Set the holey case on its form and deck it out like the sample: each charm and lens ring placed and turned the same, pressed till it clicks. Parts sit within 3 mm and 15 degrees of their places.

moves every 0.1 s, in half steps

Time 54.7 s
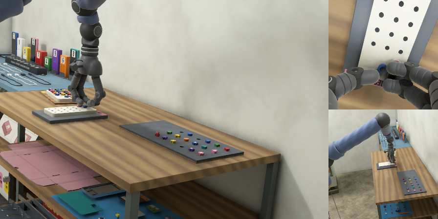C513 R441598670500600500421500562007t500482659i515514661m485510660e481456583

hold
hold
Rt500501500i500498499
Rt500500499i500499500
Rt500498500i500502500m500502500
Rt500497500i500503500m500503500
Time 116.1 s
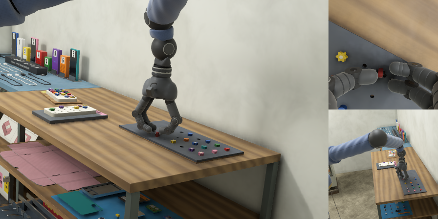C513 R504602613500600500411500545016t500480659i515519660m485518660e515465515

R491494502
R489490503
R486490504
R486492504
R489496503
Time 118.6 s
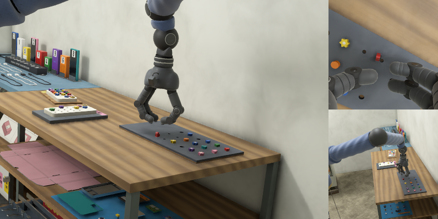C513 R504595618500600500411500545016t500480659i515519660m485518660e514464517

R497488497
R497480495500502500500
R498472487500506500500
R496474478500510500500
R495494476500514500500
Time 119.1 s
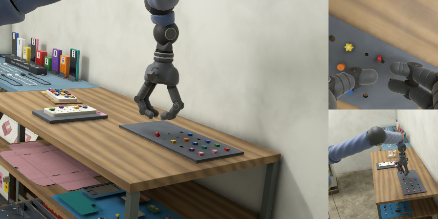C513 R504591615500600500413500550016t500480659i515519660m485518660e514461515

R496520478500516500500
R498538485500516500500
R498542491500514500500
R497534495500510500500
R497522497500506500500
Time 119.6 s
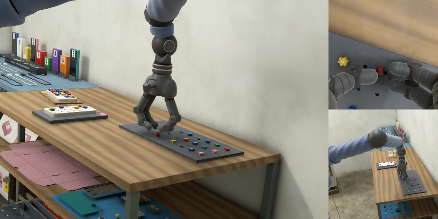C513 R504600613499600500420500560016t500480659i515519660m485518660e515465514

R499512498
R499506498
hold
R497498497
R496498499
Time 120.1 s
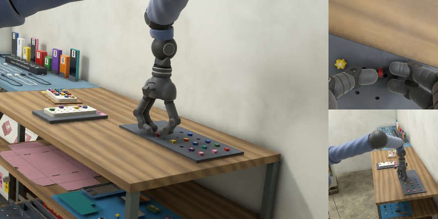C513 R504602612499600500420500560016t500480659i515519660m485518660e516467515

R494496500
R493494502
R491492504
R491494504
R491494504
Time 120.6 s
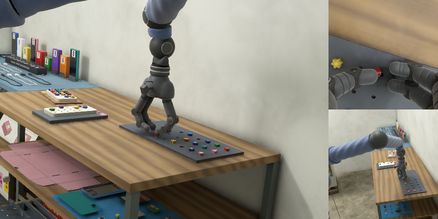C513 R502601614499600500420500560016t500480659i515519660m485518660e516467515

R491494504
R491496504
R491496504
R491496504
R491496504
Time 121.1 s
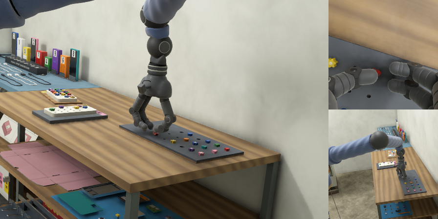C513 R500601615499600500420500560016t500480659i515519660m485518660e516469517

hold
R496498499
hold
hold
hold
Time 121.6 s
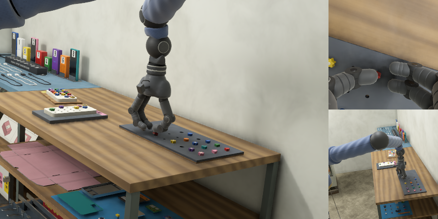C513 R499601615499600500420500560016t500480658i515519660m485518660e516469517

hold
R499490498
R501484498
R510480501
R520480504
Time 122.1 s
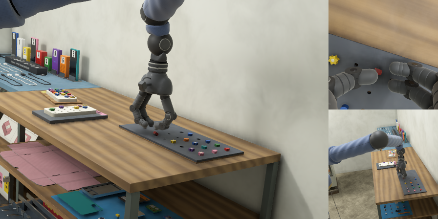C513 R501599616499600500420500560016t500480658i515519660m485518660e516468517

R522484504
R518490503
R510494501
R506494502
hold
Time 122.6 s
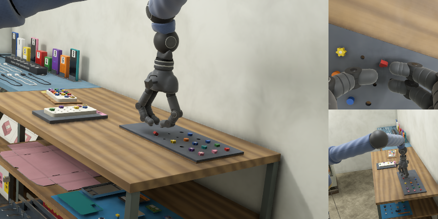C513 R505597617499600500420500560016t500480658i515519660m485518660e516467517

R501496498
hold
hold
R499492498502496499500
R499488498502490499500
R497488497504478499500
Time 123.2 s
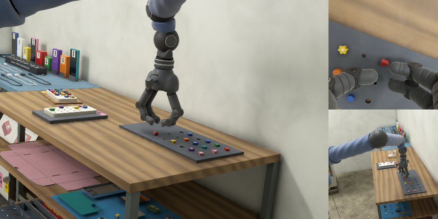C513 R505596617500600501417500556016t500480658i515519660m485518660e515466516

R497490497505468497500
R499490498507462498500
R499488498507462498500
R499490498508462500500
R499492496508462500500
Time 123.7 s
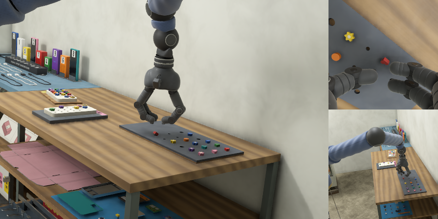C513 R505594617500600507403498525016t500480658i515519660m485518660e514461512

R499492496508460500500
R497492495508460500500
R497490497508462500500
R499490498506462502500
R499492498506462502500
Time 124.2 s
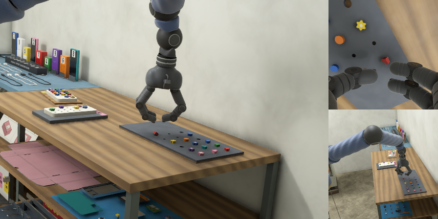C513 R505593617496599512401497490016t500480658i515519660m485518660e512457508

R497494495508462502500
R497494495508462502500
R497492495507462504500
R497496495505462504500
R499500496505462504500
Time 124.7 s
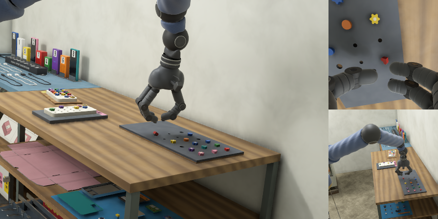C513 R504593616488598515410496456016t500480658i515519660m485518660e511455505

R499502496505462504500
R499500498507462506500
R499500498505462505500
R499500498505462505500e498498520
R497502497505462505500
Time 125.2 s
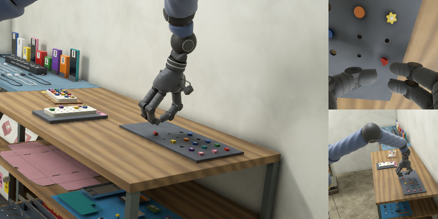C513 R504594616478597513431494428016t500480658i515519660m485518660e511453506

R499502498505462505500
R499502498502462507500
R501500498502462507500
R500500500502462507500
R498502499502462507500
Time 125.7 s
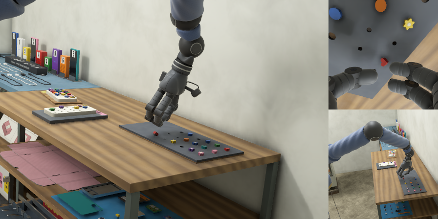C513 R504595616470595507457493410016t500480658i515519660m485518660e510452513

R498502499502464507500
R498502499500462506500
R498502499500462506500
R498502499500462506500
R498500499500462506500
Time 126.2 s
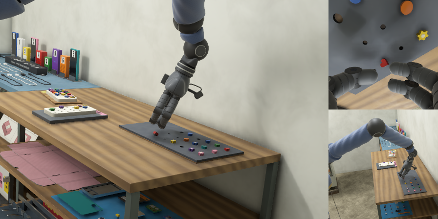C513 R504596616463593495495492400016t500480658i515519660m485518660e507451525

R498502499498462506500
R498502499498462506500
R498502499498462506500
R498502499498462506500
R498502499498462506500
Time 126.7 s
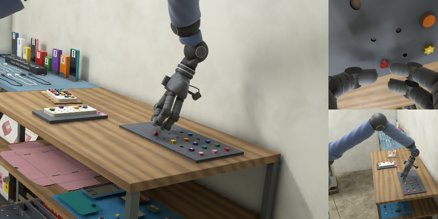C513 R504598616461590482526491404016t500480658i515519660m485518660e500447543

R496502499496462505500
R494502500496464505500
R496504499497474503500
R497504497499488502500
R498500493500496500500
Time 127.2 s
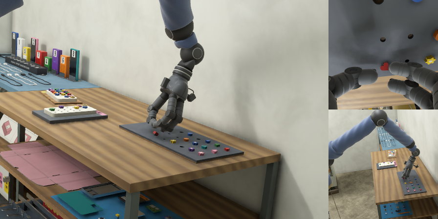C513 R503599616464588470550491414016t500480658i515519660m485518660e491445559

hold
hold
hold
hold
R499498498
R497498495
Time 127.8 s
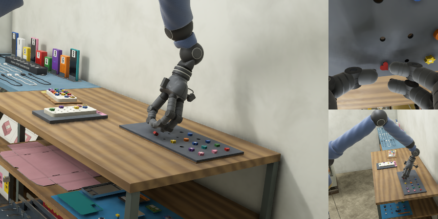C513 R503599616465588469550490414016t500480658i515519660m485518660e490445559

R496498493
R492500491
R492506491
R493508494
R497506495
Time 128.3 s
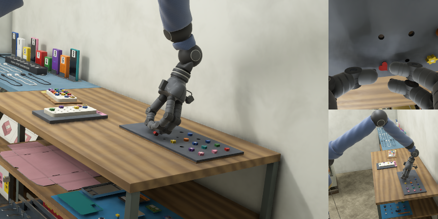C513 R502601614464588469550490414016t500480658i515519660m485518660e491445558

R497502497
hold
hold
R499496498
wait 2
Rt500504500i500495500m500495500
hold
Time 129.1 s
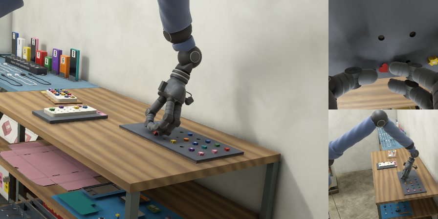C513 R502602614464588469550490414015t500481658i515518660m485518660e491446558

Rt500504500i500495500m500495500
Rt500504500i500495500m500495500
Ri500495500m500495500
Rt500498500i500500499m500495500
Rt500500499i500498498m500500499
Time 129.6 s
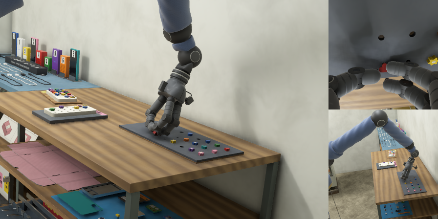C513 R502602614465588469550490414005t500484659i515514661m485510660e491445558

Rt500501498i500498498m500501499
Rt500503499i500497499m500501499
hold
Rt500502500
hold
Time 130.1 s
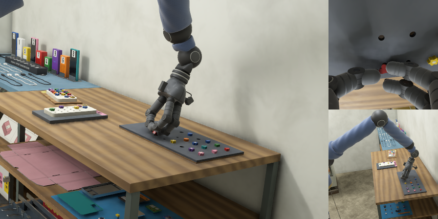C513 R502602614464588469550490414005t500484659i515513661m485510659e491446558

hold
R499492498
R499486498
R497482497
R497482497
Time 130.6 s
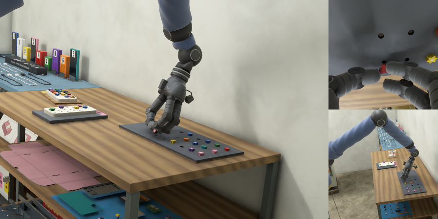C513 R502600614465588470550491414005t500484659i515513661m485510659e491444558

R499486498
R499490498
hold
hold
hold
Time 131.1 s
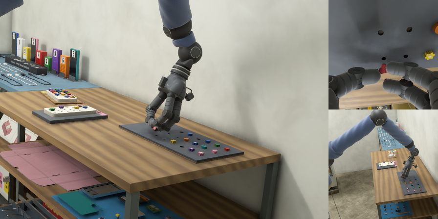C513 R502598614465588469550490414005t500484659i515513661m485510659e490443557

R499498498509500492500
R499500498518502482500
R497500495521502477500
R497500495522502475500
R497502497524502474500
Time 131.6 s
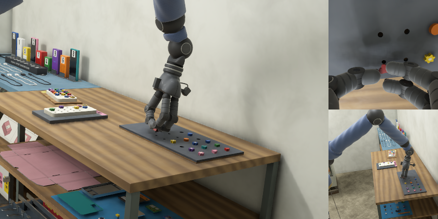C513 R502600614480597484548495412005t500484659i515513661m485510659e493439546

R497502497524504474500
R497502497524504474500
R497502497524502474500
R497502497522502475500
R497502495519502478500
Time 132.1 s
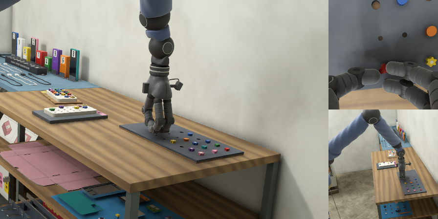C513 R502601614503600504545502411005t500484659i515513661m485510659e493434535

R497500497512502487500
hold
hold
hold
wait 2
R501498496
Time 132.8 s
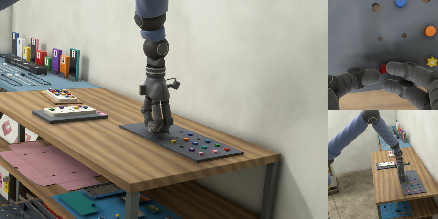C513 R502602614506600507545503411005t500484659i515513661m485510659e493433533

R501502498
R501504498
R499502498
R499500498
hold
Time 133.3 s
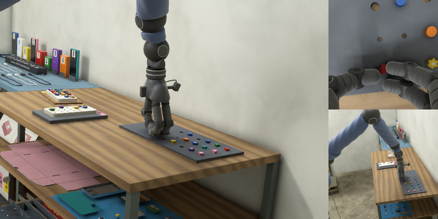C513 R503603614506600507545503411005t500484659i515513661m485510659e493434533

R499498498
hold
hold
Rt500501499i500498499
Rt500501500i500499500
Rt500499500i500501500m500501500
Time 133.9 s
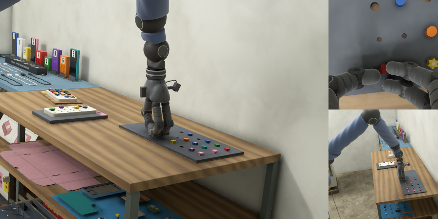C513 R503603614506600507545503411005t500484659i515513661m485510659e494434533

Rt500497500i500502500m500503500
Rt500496500i500504500m500504500
Ri500505500m500507501
hold
Ri500502499
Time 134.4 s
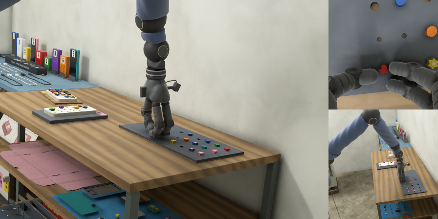C513 R503603614506600507545503411015t500480659i515518661m485517660e494434533

Rm500502500
hold
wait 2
R497496497494492507500
R497496495487484511500
R499498498489486509500
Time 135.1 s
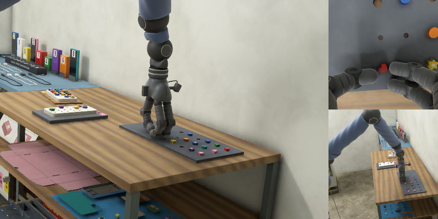C513 R503603614501600502551501414016t500480659i515519660m485518660e493434535

R499498498495492505500
R499496498497496503500
hold
hold
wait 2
Rt500505499i500496500m500496500
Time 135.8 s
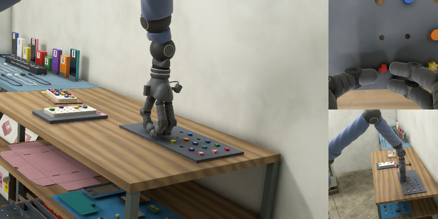C513 R503603614499600500553500415016t500480659i515519660m485518660e493434537

Rt500506499i500495500m500495500
R499498498m500495500
Rt500501500i500495500m500495500
Rt500498500i500500501m500495500
Rm500495500
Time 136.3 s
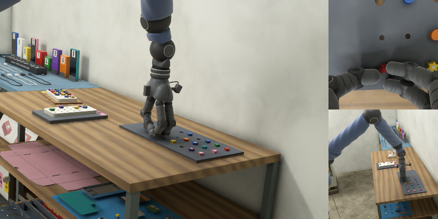C513 R503603614499600500553500415006t500483659i515514661m485511660e493435537

Rt500500499i500499500m500498500
Rt500502499i500498499m500500499
Rt500504500i500496499m500497500
Rt500500501i500498499
Rt500501499m500499500
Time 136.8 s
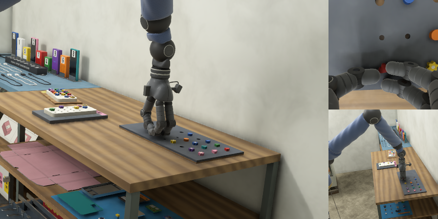C513 R503603614499600500553500415004t500483659i515513661m485507660e493435537

hold
Rt500503498i500497499m500500499
Rt500503499
hold
hold
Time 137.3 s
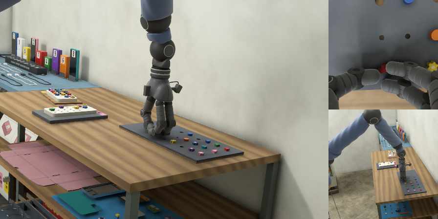C513 R503603614499600500553500415004t500484659i515513661m485507659e493435537

R498480499
R498462501
R488448505501504498500
R474450509500510500500
R455458527500516500500
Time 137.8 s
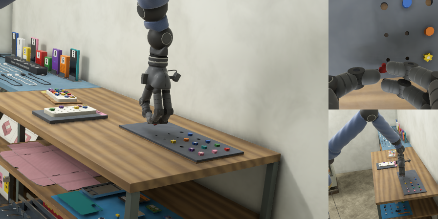C513 R499594616500600500549500413004t500484659i515513661m485507659e490429534

R437470540500520500500
R421482552500524500500
R415488557500526500500e491516552
R412494560499530502500e489520559
R410494560499532502500
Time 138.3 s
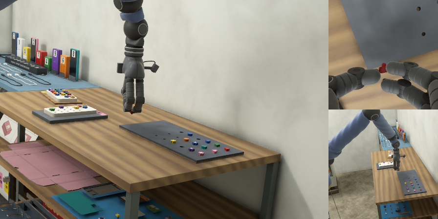C513 R479591631500600500527500404004t500484659i515513661m485507659e487430544

R410496560500532500500
R410496560502532501500
R411498558502532501500
R410496560501532502500
R410496560501532502500
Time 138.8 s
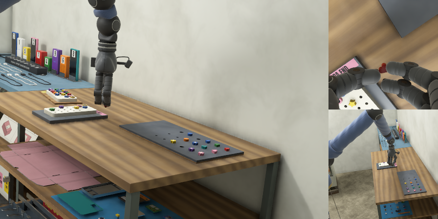C513 R456591648500600499498499400004t500484659i515513661m485507659e481435561

R410496560502532501500
R411498558502530501500
R411498558501528502500
R421502552501524502500e478536562
R434506541502518501500e489542553
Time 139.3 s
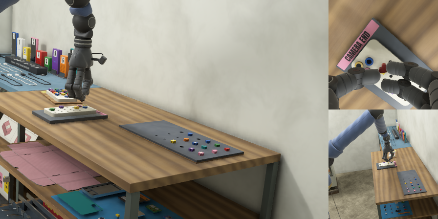C513 R435591663500600499473500404004t500484659i515513661m485507659e471439578

R451512532502514501500
R465516521499510502500
R478516510501506502500
R491514504502504501500
R499510498
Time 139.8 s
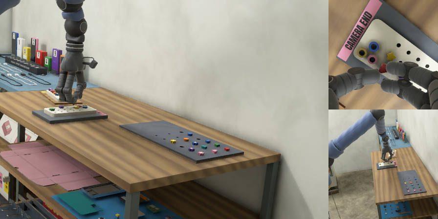C513 R428596668500600500466500406004t500484659i515513661m485507659e469444586

R499506498
R499502498
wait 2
R498496499
R498498501
R498500501
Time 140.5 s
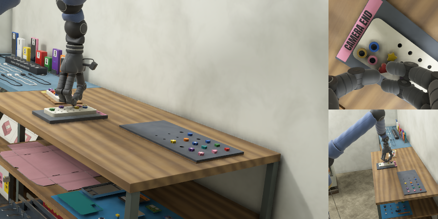C513 R428597668500600500466500406004t500484659i515513661m485507659e468445587

R499502498
R499502498
R499502498
hold
hold
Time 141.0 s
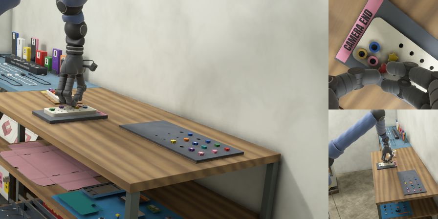C513 R428598668500600500466500406004t500484659i515513661m485507659e468445587

R499494498
R499492498
R499490498
hold
hold
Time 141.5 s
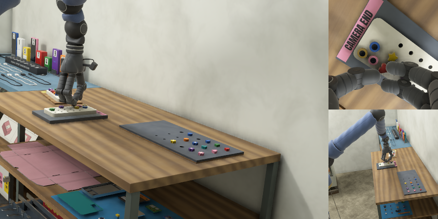C513 R429597668500600500466500406004t500484659i515513661m485507659e468445587

R497496497
hold
R499496498
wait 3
R499498498
R499500498
R499502498
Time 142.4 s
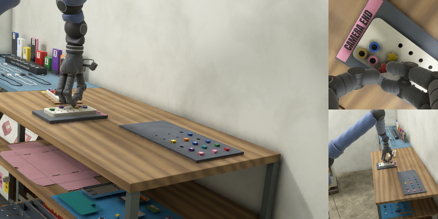C513 R429598668500600500466500406004t500484659i515513661m485507659e468445587

hold
R499500498
hold
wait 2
Rt500501499i500498499
Rt500499500i500499500
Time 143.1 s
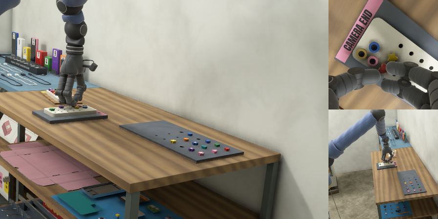C513 R429598668500600500466500406004t500484659i515513661m485507659e468445587

Rt500498500i500502500m500502500
Rt500497500i500503500m500503500
Rt500496500i500505500m500505500
Rt500496500i500506500m500509500
Rt500499500m500508501
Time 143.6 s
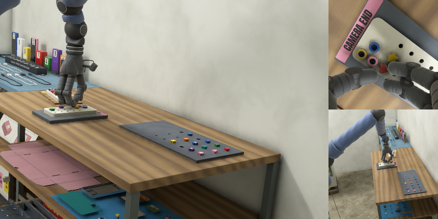C513 R429598668500600500466500406013t500480659i515517661m485512659e468445587

Ri500504500m500506501
hold
Ri500501500
R499494498i500499500
R499488498
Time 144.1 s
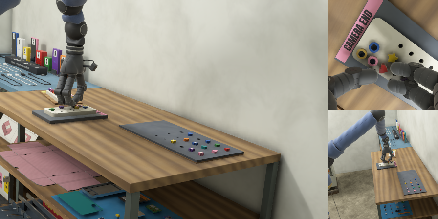C513 R429598668500600500466500406017t500480659i515520660m485518660e469445587

R498484491498502501500i500498500
R497486480493502502500
R498492472491500504500
R497498474491498504500
R499504481493500502500
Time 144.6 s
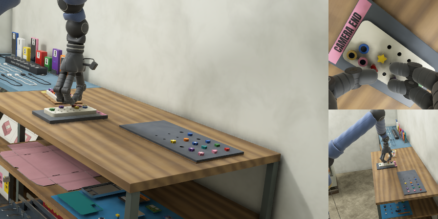C513 R428596664497600495466494406016t500480659i515519660m485518660e469444586

R498510491
R499514496498500499500
R499516498
R499520498
R499524496
